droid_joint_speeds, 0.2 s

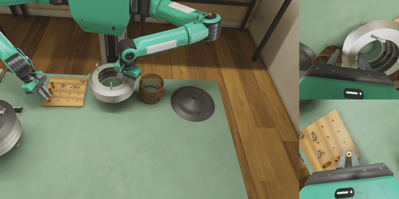R joints 106 46 -123 106 -72 47 -31, 574 -175 46, 6 38 -93, 99 -17 -1, 14. L joints 108 49 -106 117 -80 83 -135, 507 214 142, -1 0 -100, -35 -94 0, 60. Torso joints 556. Camera 1215 336 945, -62 -1 -79, -11 99 8

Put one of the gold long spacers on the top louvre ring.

[0.18, 0.02, -0.01, 0.05, 0.13, 0.09, -0.01, 1.00, 0.11, 0.02, 0.08, -0.02, 0.13, 0.12, -0.03, 0.46, 0.003]
